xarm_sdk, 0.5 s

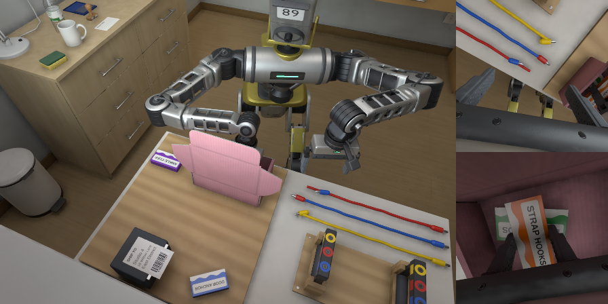R 396 -147 777, 18 -6 -98, -34 -94 0, 49. L 458 87 913, 0 0 -100, 0 -100 0, 110. Base. Camera 951 -162 1595, -62 -3 -78, -5 100 -1
right.set_servo_cartesian([396.3, -146.7, 777.2, 180.0, -10.8, -19.6])
right.set_gripper_position(379)
left.set_servo_cartesian([457.6, 86.9, 913.0, 180.0, 0.0, 0.0])
left.set_gripper_position(850)
base.move(0.0, 0.0, 0.0)

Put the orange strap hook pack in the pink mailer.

right.set_servo_cartesian([395.9, -146.8, 767.2, 180.0, -10.9, -19.6])
right.set_gripper_position(495)
left.set_servo_cartesian([457.5, 86.9, 913.0, 180.0, 0.0, 0.0])
